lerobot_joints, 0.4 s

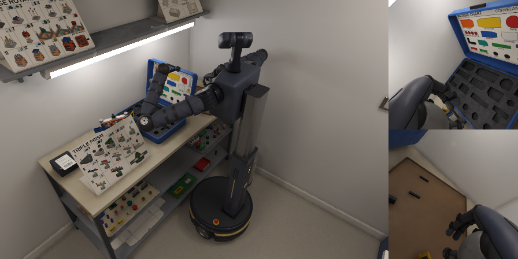R joints 76 81 -105 110 38 -35 55, 502 -408 148, 8 -5 -100, 100 5 7, 19, tips 14 30 125, 24 64 126, 6 64 125, -10 40 66, -21 39 59. L joints 58 53 -31 133 69 -100 41, 437 201 389, 0 0 -100, -94 34 1, 21, tips 15 -29 125, 24 -65 125, 7 -65 125, -10 -41 66, -21 -39 60. Torso joints 844. Base. Camera -553 1118 1192, 47 -61 -64, -78 -63 2
{"right_j1.pos": 76.3, "right_j2.pos": 81.0, "right_j3.pos": -104.6, "right_j4.pos": 109.8, "right_j5.pos": 38.0, "right_j6.pos": -34.6, "right_j7.pos": 55.1, "right_grip.pos": 20, "right_thumb_x.pos": 14.4, "right_thumb_y.pos": 29.8, "right_thumb_z.pos": 124.6, "right_index_x.pos": 23.7, "right_index_y.pos": 63.6, "right_index_z.pos": 125.8, "right_middle_x.pos": 6.0, "right_middle_y.pos": 64.3, "right_middle_z.pos": 125.5, "right_ring_x.pos": -9.8, "right_ring_y.pos": 39.9, "right_ring_z.pos": 66.0, "right_little_x.pos": -21.3, "right_little_y.pos": 38.9, "right_little_z.pos": 59.4, "left_j1.pos": 57.9, "left_j2.pos": 53.3, "left_j3.pos": -30.8, "left_j4.pos": 133.3, "left_j5.pos": 69.4, "left_j6.pos": -100.4, "left_j7.pos": 41.0, "left_grip.pos": 22, "left_thumb_x.pos": 14.7, "left_thumb_y.pos": -28.9, "left_thumb_z.pos": 124.7, "left_index_x.pos": 23.9, "left_index_y.pos": -65.2, "left_index_z.pos": 125.5, "left_middle_x.pos": 6.8, "left_middle_y.pos": -65.5, "left_middle_z.pos": 125.0, "left_ring_x.pos": -9.8, "left_ring_y.pos": -40.7, "left_ring_z.pos": 65.7, "left_little_x.pos": -21.1, "left_little_y.pos": -39.3, "left_little_z.pos": 59.5, "t1.pos": 844.4, "forward.pos": 0.0, "left.pos": 0.0, "turn_left.pos": 0.0}

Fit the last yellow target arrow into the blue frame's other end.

{"right_j1.pos": 69.6, "right_j2.pos": 76.6, "right_j3.pos": -105.5, "right_j4.pos": 108.1, "right_j5.pos": 22.3, "right_j6.pos": -40.5, "right_j7.pos": 71.6, "right_grip.pos": 20, "right_thumb_x.pos": 14.6, "right_thumb_y.pos": 29.8, "right_thumb_z.pos": 124.6, "right_index_x.pos": 23.6, "right_index_y.pos": 63.7, "right_index_z.pos": 125.8, "right_middle_x.pos": 6.0, "right_middle_y.pos": 64.4, "right_middle_z.pos": 125.4, "right_ring_x.pos": -9.9, "right_ring_y.pos": 40.0, "right_ring_z.pos": 65.5, "right_little_x.pos": -21.0, "right_little_y.pos": 39.0, "right_little_z.pos": 59.0, "left_j1.pos": 57.7, "left_j2.pos": 53.4, "left_j3.pos": -30.8, "left_j4.pos": 133.5, "left_j5.pos": 69.3, "left_j6.pos": -100.2, "left_j7.pos": 41.0, "left_grip.pos": 22, "left_thumb_x.pos": 14.6, "left_thumb_y.pos": -28.4, "left_thumb_z.pos": 124.9, "left_index_x.pos": 24.1, "left_index_y.pos": -65.6, "left_index_z.pos": 125.8, "left_middle_x.pos": 6.8, "left_middle_y.pos": -65.3, "left_middle_z.pos": 124.9, "left_ring_x.pos": -9.8, "left_ring_y.pos": -40.7, "left_ring_z.pos": 65.7, "left_little_x.pos": -21.7, "left_little_y.pos": -39.4, "left_little_z.pos": 59.0, "t1.pos": 845.3, "forward.pos": 0.0, "left.pos": 0.0, "turn_left.pos": 0.0}
